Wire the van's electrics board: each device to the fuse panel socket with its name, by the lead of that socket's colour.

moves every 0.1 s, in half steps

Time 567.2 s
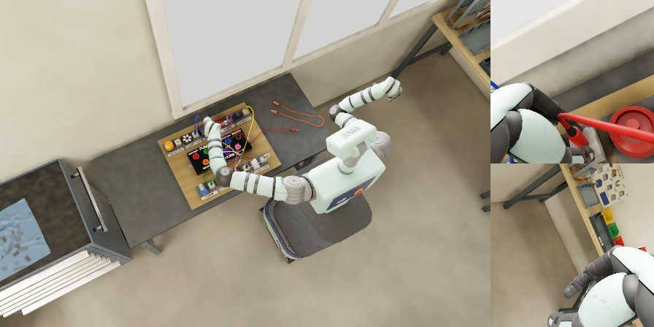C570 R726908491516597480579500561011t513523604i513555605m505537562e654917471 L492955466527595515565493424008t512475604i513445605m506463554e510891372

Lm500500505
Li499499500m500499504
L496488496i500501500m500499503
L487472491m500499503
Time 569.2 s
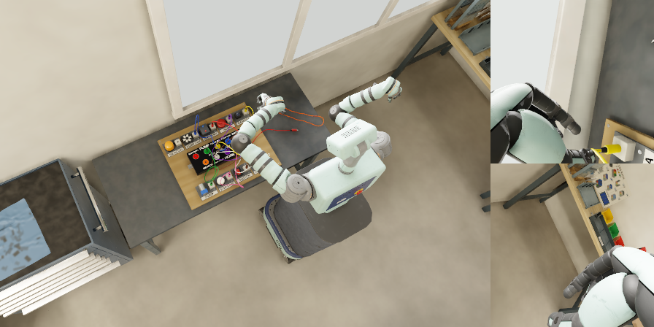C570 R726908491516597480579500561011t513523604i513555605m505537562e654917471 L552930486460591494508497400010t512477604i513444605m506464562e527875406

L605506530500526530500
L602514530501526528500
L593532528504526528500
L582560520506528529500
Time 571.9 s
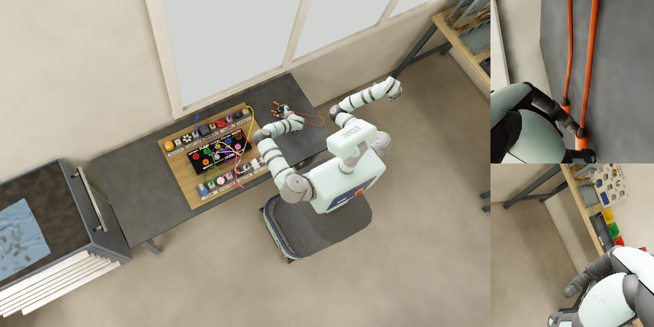C570 R727908491516597480579500561011t513523604i513555605m505537562e654917471 L581966496431569522471501404010t512477604i513444605m506464562e553899424

L500500497
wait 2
Lt501498500i500502500
Lt501496500i500504500
hold
Lt501496500i501505500
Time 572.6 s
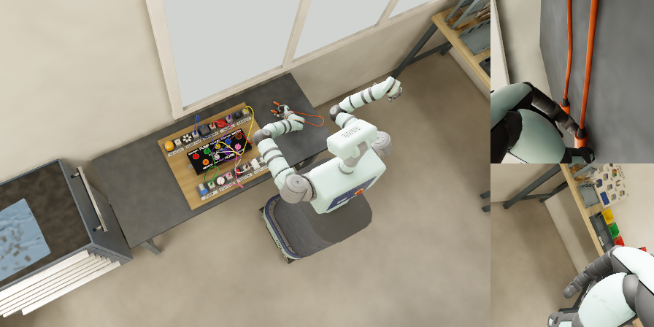C570 R727908491516597480579500561011t513523604i513555605m505537562e654917470 L582966496431569522471501404007t512474604i513446606m506464562e553899424

Lt501496500i501506500
Lt501496500i501506500
Lt500496500i501508499
Lt500498500i501509499
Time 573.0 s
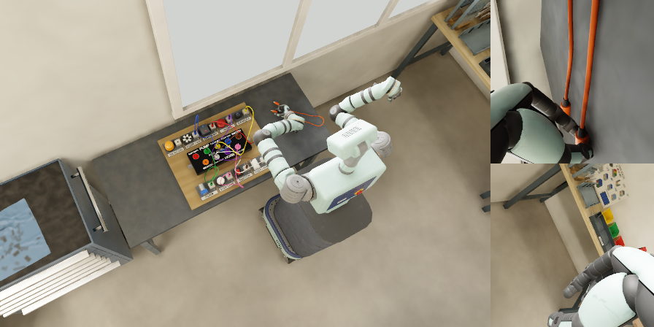C570 R727909491516597480579500561011t513523604i513555605m505537562e654917470 L582965496431569522471501404003t512471605i513448607m506464562e553899424

Lt501493498i502511497m500500499
Lt502485494i503519492m500500497
Lt503478490i505525488
L498492496m500500497
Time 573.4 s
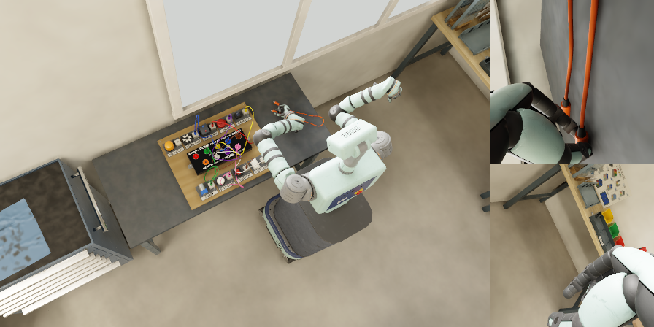C570 R727909491516597480579500561011t513523604i513555605m505537562e654917470 L582966496431569522471501404000t513470604i513450606m506463560e553899424

L498484496t503478491m500500497e497484503
L497470497t502481493i504522491
L500458497t502488496i503515494m500500497
L500450497t501490497i502512496
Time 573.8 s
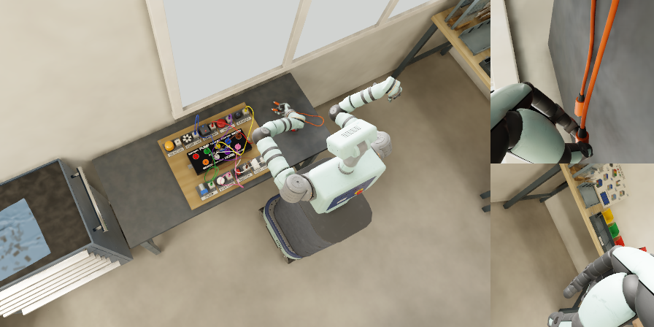C570 R726908491516597480579500561011t513523604i513555605m505537562e654917471 L582959496431569522471501404001t513471604i514451606m506463556e552895424

L500444497m500500497
L500452497
L500464497
L499480499m500499499
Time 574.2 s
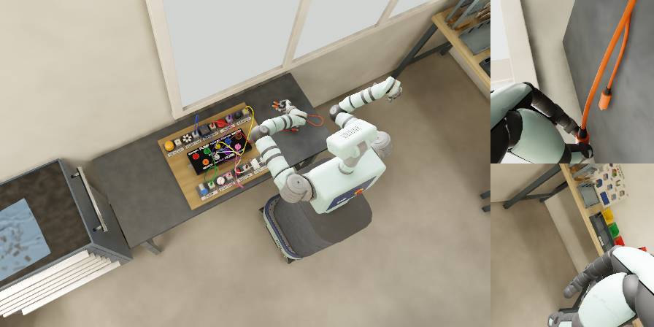C570 R726908491516597480579500561011t513523604i513555605m505537562e654917471 L581950496431569522471501404001t512471604i513451606m506463554e549890424

hold
L500496497
hold
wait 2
L500476497504500496500e491484498
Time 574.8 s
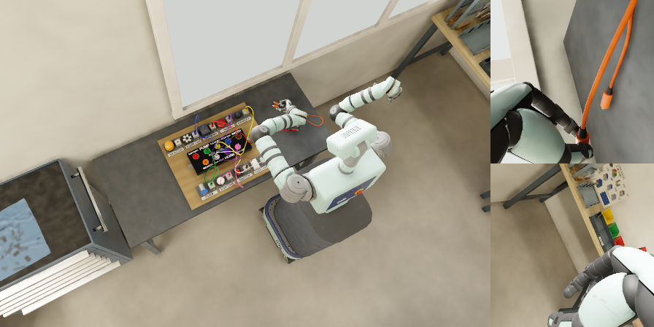C570 R726908491516597480579500561011t513523604i513555605m505537562e654917471 L582949496431569522471501404002t512471604i513451606m506462553e549889424

L498450496511500491500e480472492
L497420494521500486500e467464483
L498396493527502482500e459458476
L498384490530502479500t502487496i502513496m500500499e456456471
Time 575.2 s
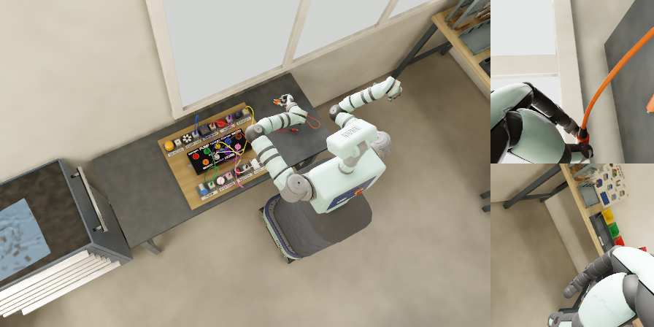C570 R726908491516597480579500561011t513523604i513555605m505537562e654917471 L582931495440572534471521407002t512471604i513451606m506462553e542881421

L498382490531502477500t503485494i503515494e459462468
L501380490534504477500t503483494i503518493e460464467
L502382489534506477500t503481492i503520491e463468466
L501382487533506479500t503479491i503522490e466472466
